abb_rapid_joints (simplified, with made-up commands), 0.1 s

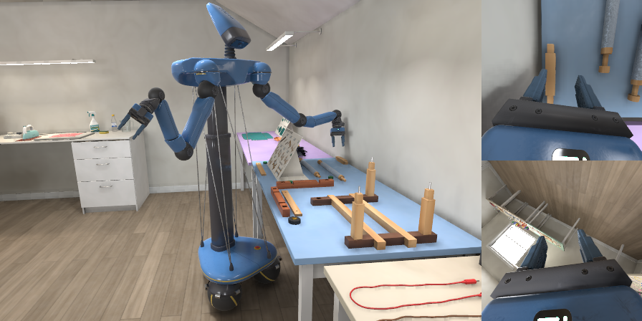R joints 81 29 132 1 -111 -57, 166 -725 1206, 13 -75 -65, 44 63 -64, 60. L joints 70 47 53 20 -107 67, 348 734 952, 26 -24 -93, -74 -67 -3, 56. Torso joints 700. Base. Camera 1453 -1273 1371, -71 67 -23, 69 72 -3
T_ROB_R: MoveAbsJ [80.7,28.6,132.0,0.7,-110.9,-57.4], v10, fine, tool0;
T_ROB_R: g_MoveTo 60.4;
T_ROB_L: MoveAbsJ [69.8,47.1,52.6,20.0,-107.1,66.9], v10, fine, tool0;
T_ROB_L: g_MoveTo 56.1;
Set_torso [700.1];
Set_base [0.0,0.0,0.0];

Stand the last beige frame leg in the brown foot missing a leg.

T_ROB_R: MoveAbsJ [80.6,28.6,131.9,0.6,-110.9,-57.4], v10, fine, tool0;
T_ROB_L: MoveAbsJ [70.6,50.5,43.8,14.0,-99.2,68.7], v400, fine, tool0;
Set_base [-0.1,0.0,0.0];
